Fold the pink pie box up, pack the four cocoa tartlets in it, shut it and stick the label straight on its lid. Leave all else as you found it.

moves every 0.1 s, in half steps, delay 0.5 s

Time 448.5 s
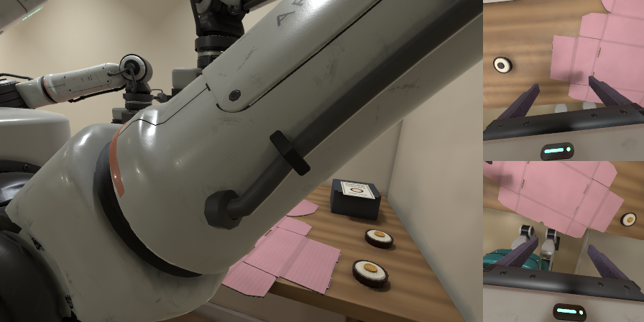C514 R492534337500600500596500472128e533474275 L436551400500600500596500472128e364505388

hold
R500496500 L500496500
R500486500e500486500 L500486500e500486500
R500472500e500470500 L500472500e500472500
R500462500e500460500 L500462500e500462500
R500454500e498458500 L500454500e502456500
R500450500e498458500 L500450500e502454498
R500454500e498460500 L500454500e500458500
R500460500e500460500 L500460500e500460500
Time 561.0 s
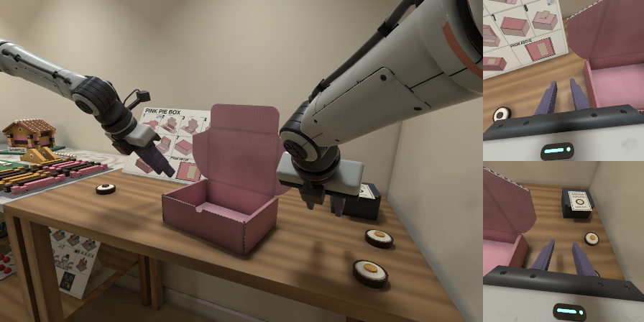C514 R553555368537569562586500449068e529481256 L442552413531579552586500448034e350475380

R550536510494500501500 L409522528472500517500
R515516504498500500500 L406522530472500517500
L404520531474500517500e490510500
L408522530474500517500e502508502
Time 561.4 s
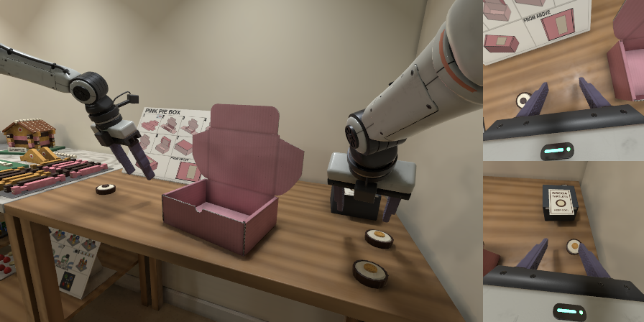C514 R574559372533575558586501449080e526487266 L421557420521592534586500449080e337476379

R500502500 L439514521482500511500
L477506506
hold
hold
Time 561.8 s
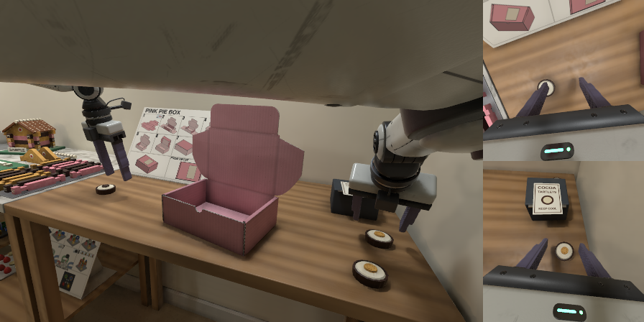C514 R581563373533576556586500449080e524492271 L400562426509599514586499449080e332479379

hold
hold
hold
R498498498 L500498500500500502500
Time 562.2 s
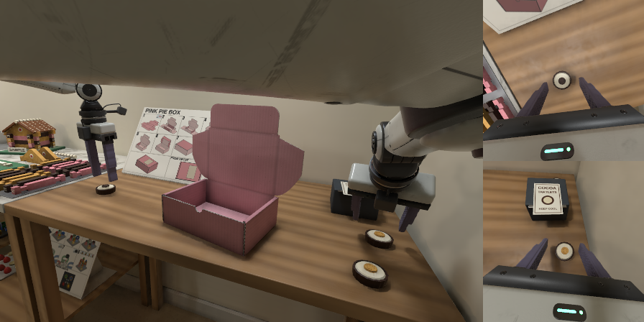C514 R581564373533576556586500449080e524492271 L392564429504600505586499449080e332480379

hold
hold
R500504498 L498504500
R503516493 L496516501
R509530490500500500494 L496530501500500500494
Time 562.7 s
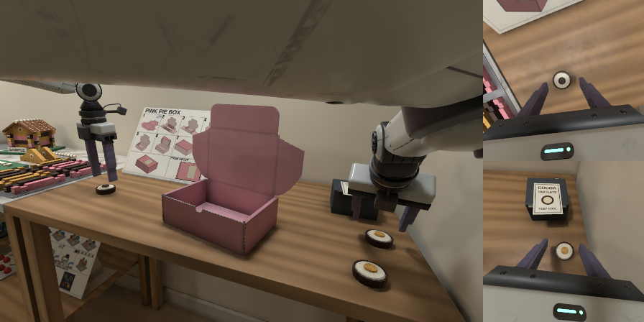C514 R581564373533576556586500449080e524492271 L392563429504600506586500449080e332480379

R507536495 L498542502
R502536500 L500548502
R500526502 L500536500
R498518500 L500520500
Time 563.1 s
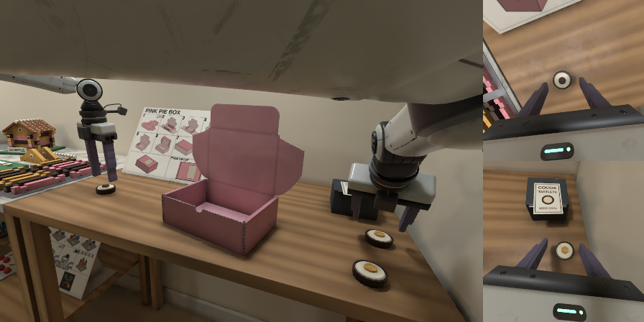C514 R581565372533576555586500449080e525493271 L392565429503600506586500449080e333481379

hold
hold
L500500500
R502500500500500500479 L500500500500500500479
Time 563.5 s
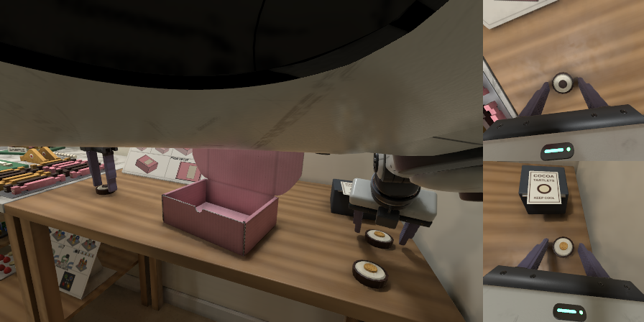C514 R582572371533576555586500449074e524497271 L391573429503600505586500449074e333484380

hold
hold
hold
hold
hold
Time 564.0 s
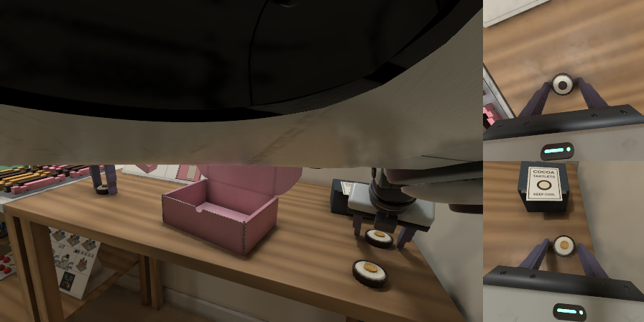C514 R581573372533576556586500449074e524498272 L392575429503600506586500449074e334485380

hold
hold
hold
hold
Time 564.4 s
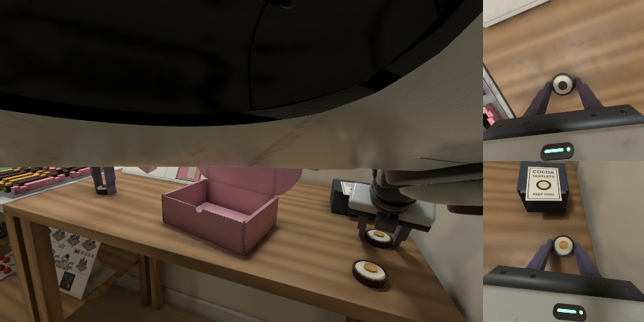C514 R582573371533576556586500449057e524498272 L392575429503600506586500449057e334485380

R500490500 L500488500
R500472500 L500464500
R481454495e511456480 L518450489
R447442489e516434463 L551454467
R426442482e514430453 L573462453e537474504
R415450480 L579464450e541476503
R409460479e509468456 L579464450e545476502
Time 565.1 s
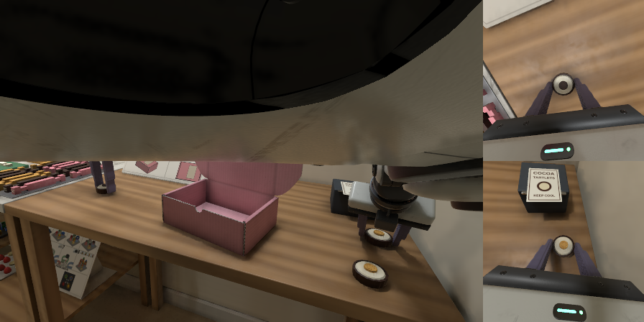C514 R582571372533576556586500449056e524498272 L392573429503600506586500449057e334485380

R403476478 L579466450e551478501
R401488480 L581464452e553480499
R399496481 L579464450e554480497
R398500487 L579464450e558480494
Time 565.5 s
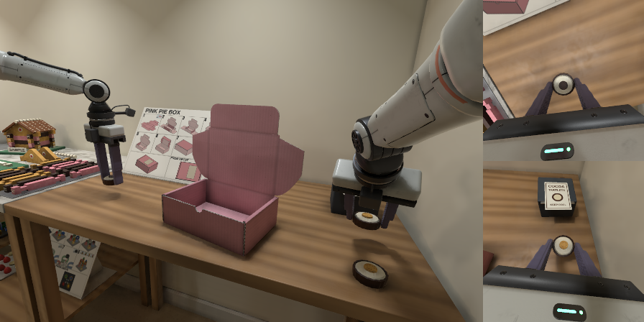C514 R569559369534576556586500449056e527485264 L404563422503600506586501449057e337480380

R399498503 L579462450e561480492
R405494526 L560474461e547486492
R415492551 L528490483
R422490568 L506498499500500498500
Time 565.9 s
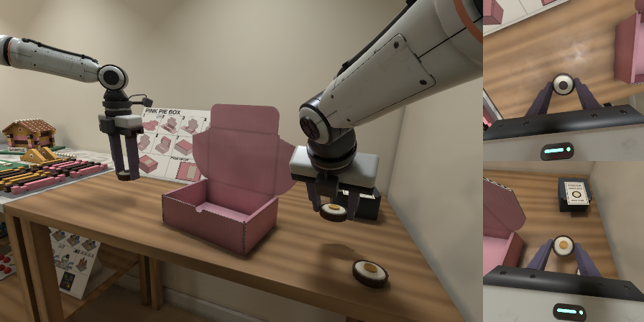C514 R548554364534576556586500449056e528479256 L421555410503600506586501449057e349475380

R427488573
R429488573 L498500500
R429488573e451494579
R445490556
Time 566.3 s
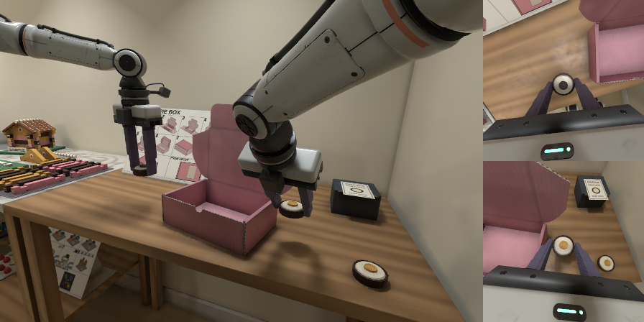C514 R527553367533576556586500449056e527477260 L436548401503600506586501449057e361471379

R476494526
hold
R502500498
hold
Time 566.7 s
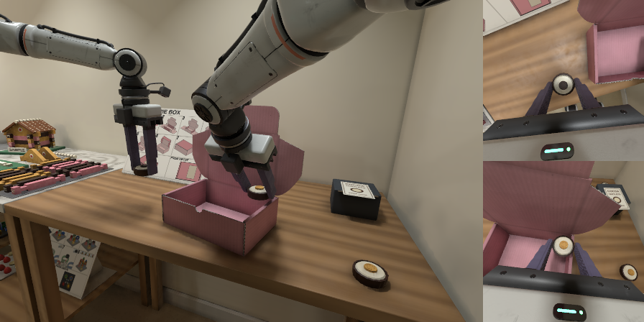C514 R510551383533577555586500449056e519477279 L436548401504600506586500449057e361471379

hold
R500498500
hold
hold
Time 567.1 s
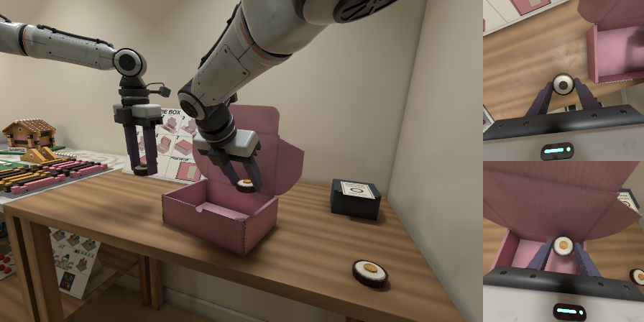C514 R505550389533576556586500449056e514476287 L436548401504600506586500449057e361471379

R500498500
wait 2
R500534500
R500568500
R500580500 L500500500
R502574500e496540513
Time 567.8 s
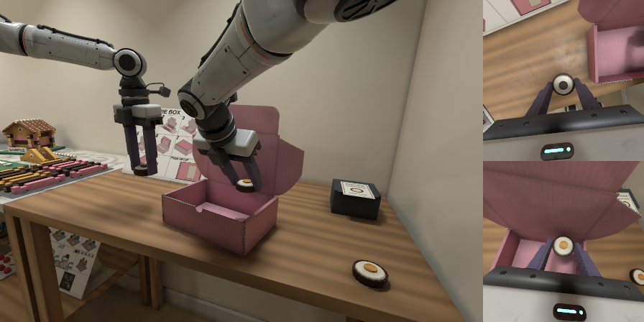C514 R505550389533576556586500449056e514476286 L436548401504600506586500449057e361471379

R500556500e494524511
R498536500e495520509
R500522500e498512502
R500514500500500500515e498508502
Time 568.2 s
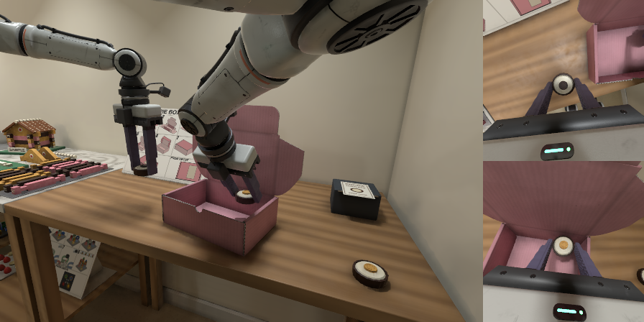C514 R505560389533576555586500449056e514480288 L436548401504600506586500449057e361471379

R500506500
hold
hold
hold
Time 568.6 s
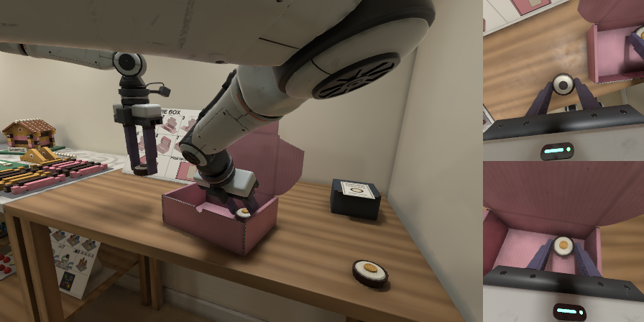C514 R505571389533576555586500449056e513487290 L436548401504600506586500449057e361470379

hold
hold
hold
hold
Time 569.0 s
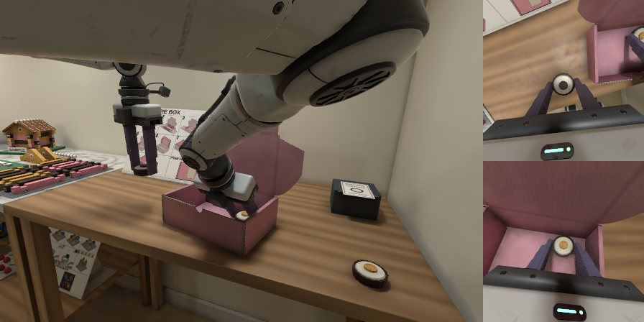C514 R505572389533576555586500449064e513488290 L436548401504600506586500449057e361471379

hold
R500492500498500502500
R500458500493500505500
R500422500489500506500 L506500497
R500408500485500509500 L540502485
R502408498483500509500e493450495 L576504471
R514412487483500509500e496454490 L593506464
R527422477484500511500e505462479 L595506463
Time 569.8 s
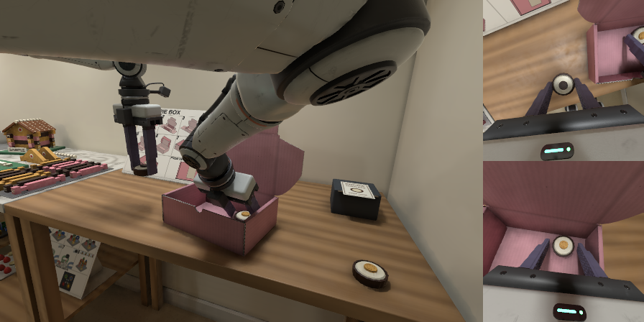C514 R505572389533577555586500449071e513488290 L436548401504600506586500449057e361471379

R548450459486500511500 L594506466
R566478444485500509503 L590508466
R574494437483500509500 L582526470e580524458
R574500437483500509506 L569548476
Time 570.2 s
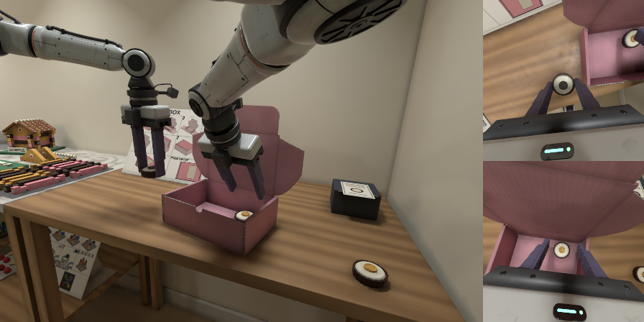C514 R506553388528584547586500449071e512477289 L444549398503600505586500449057e370472377

R572502437483500509500 L540574485
R570502437483500509500e517504469 L513590496
R570508437483502509500e512502476 L502576502
R571518439483502509500 L500552502
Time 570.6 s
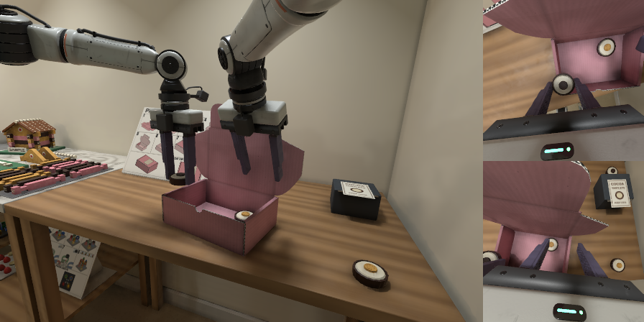C514 R515541380521591537586500449071e516472282 L465550390503600505586500449057e390476370

R567534442485500509500 L500530502
R562550447485500507503 L498516500500500500515
R558558449483500507500 L500506500
R555562452483500509500
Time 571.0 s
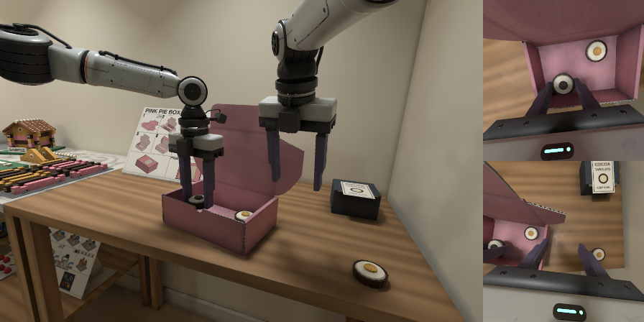C514 R534541364513596524586500449077e522474272 L475568386503600506586500449057e401488364

R555564454485500509500
R551560457485500507500
R530536473490500504500
L498494500
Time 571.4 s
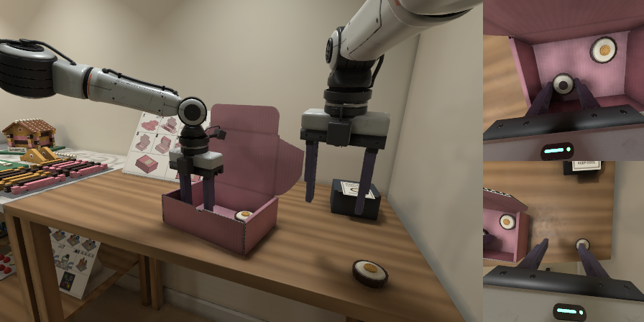C514 R547548352508599514586500449077e524479270 L475574386503600506586500449057e401490364

L498456500504500497500
L500418500506500497500e485444509
R500500500 L500402500506500497500e484432503
L498402498506500497500
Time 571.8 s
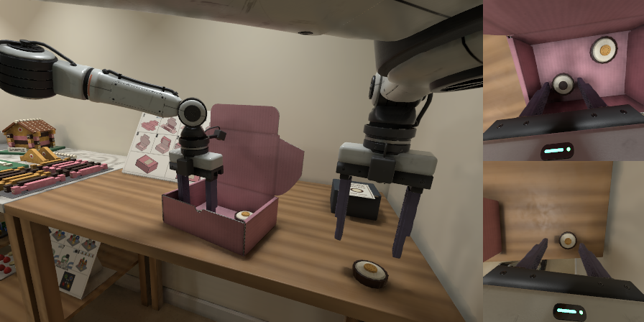C514 R559562342500600501586501449080e522487276 L475574386504600506586500449072e402490364

L498404498506500497500
L491410497508500497505
L462438502508500497500
L431470512506500497508e418458532
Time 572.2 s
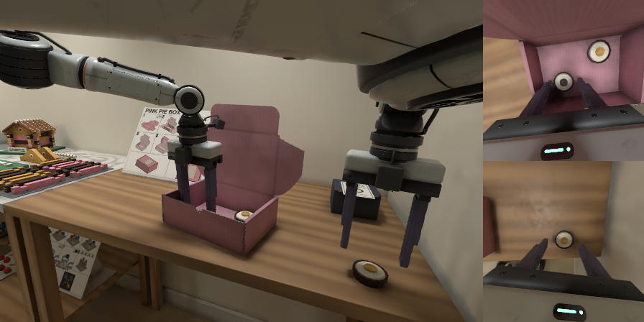C514 R560563341500600500586500449080e522488276 L475564387505600508586500449072e399484365

L415484527504500497500e406466534
L411484535506500497500e404476531
L412484541506500497500e405482524
L414482541506500497500e408486518
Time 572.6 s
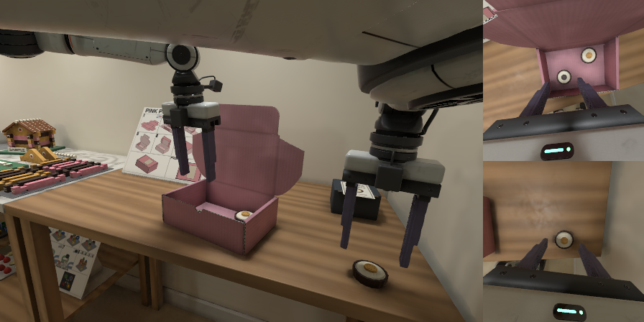C514 R560563341500600500586500449080e522488276 L473541386508599515586500449072e391468367

L412482541506500497500e409490512
L417486538504500497500
L451492525502500500500
L485496509
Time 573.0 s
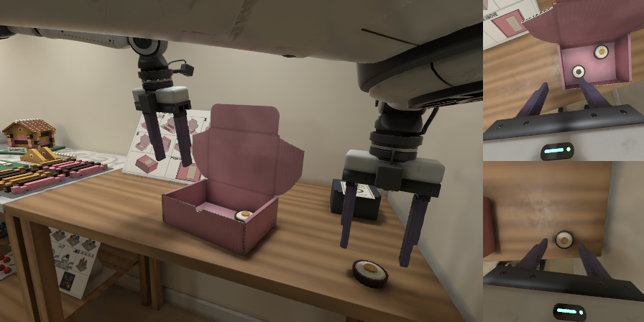C514 R560563341500600500586500449080e522488276 L457537391511598519586500449080e375463373

hold
hold
hold
hold
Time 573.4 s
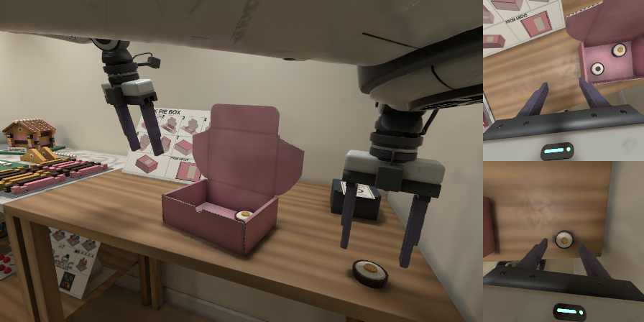C514 R560563341500600500586500449080e522489276 L437534400515596523586499449080e353461376

R502516500
R502532500500500500494e497508509
R500546500
R500548500
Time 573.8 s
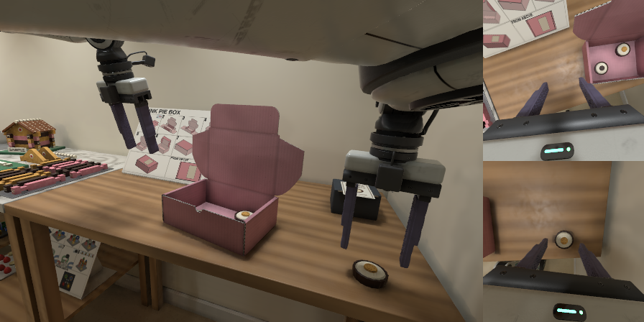C514 R560563341500600500586500449080e522488276 L436533401514596523586500449080e352461376

R500536500
R500518502
R500508502
L500500500
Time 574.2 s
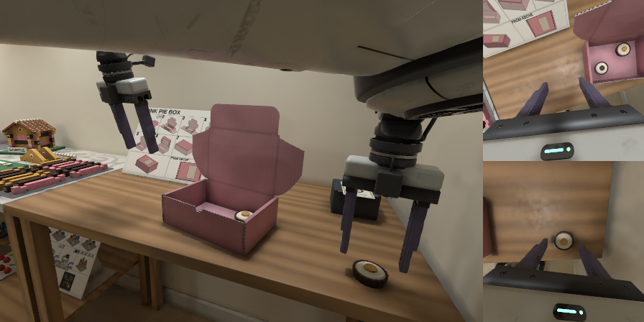C514 R560567341500600500586500449080e522490277 L436533401514596523586500449080e352461376

R500500500
R500500498500500500479
hold
hold
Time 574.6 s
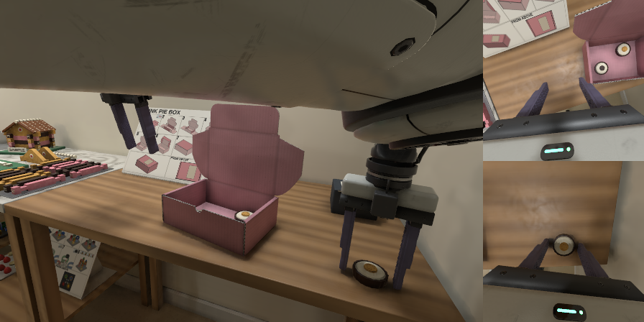C514 R560575341500600500586500449074e521494278 L436533401514596523586500449080e352461376

hold
hold
hold
hold
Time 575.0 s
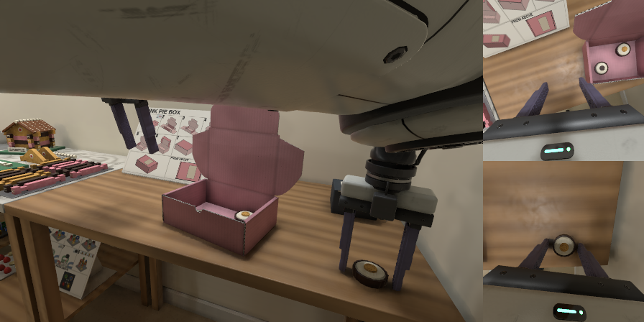C514 R560575341500600500586500449074e521494278 L436533401514596523586500449080e352461376

hold
hold
hold
R500494502
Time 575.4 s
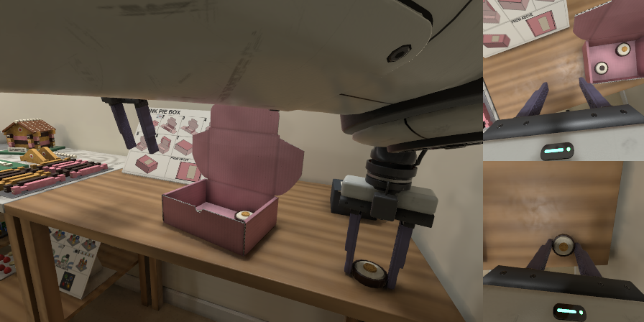C514 R560575341500600500586500449057e521494278 L436533401514596523586500449080e352461376

R500474502
R494452503
R467446512
R437454525
R421468534e498472498
R415480539e491478510
R416478541e487482520
R420470542e482480527
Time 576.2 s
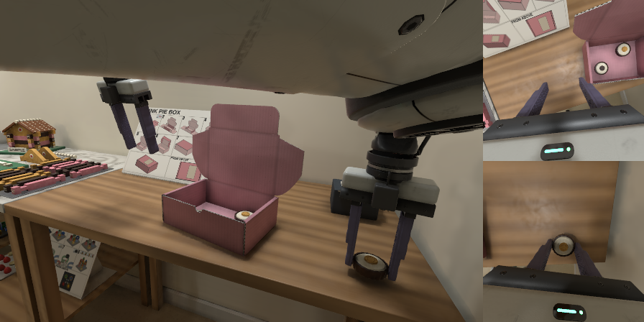C514 R560569341500600500586500449057e522491277 L436533401514596523586500449080e352461376

R420466544e477476532
R420468544
R420470544
R420472542
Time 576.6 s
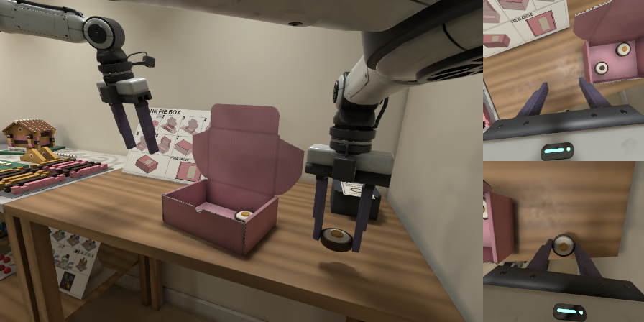C514 R544562348501600500586500449057e522485277 L436533401514596523586500449080e352461376

R418480542
R417486547
R417494547e453494547
R422498542e454494542
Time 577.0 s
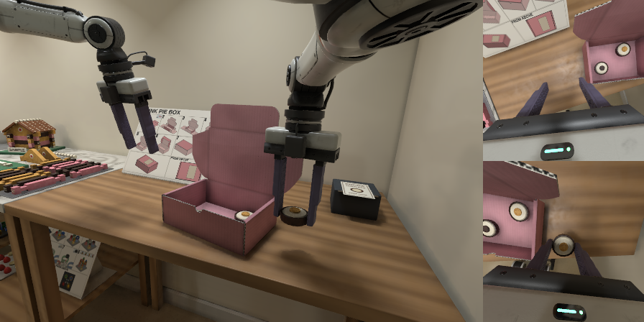C514 R525555358500600500586500449057e517480284 L436533401514596523586500449080e352461376

R451500525
R485500509
hold
hold
